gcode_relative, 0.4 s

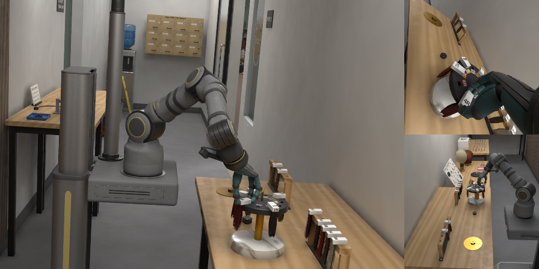R 341 -362 154, 3 -2 -100, 82 57 1, 31, tips 14 16 104, 18 60 105, 3 60 106. Base. Camera 89 -1733 594, 9 98 -19, 99 -7 8

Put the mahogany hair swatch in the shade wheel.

G91 G1 X-0.6 Y-0.4 Z-0.4 A0.0 B0.0 C0.0 S34.5
M100 (thumb) -0.4 -16.1 3.1
M100 (index) 0.3 11.1 1.9
M100 (middle) 0.1 7.8 2.1
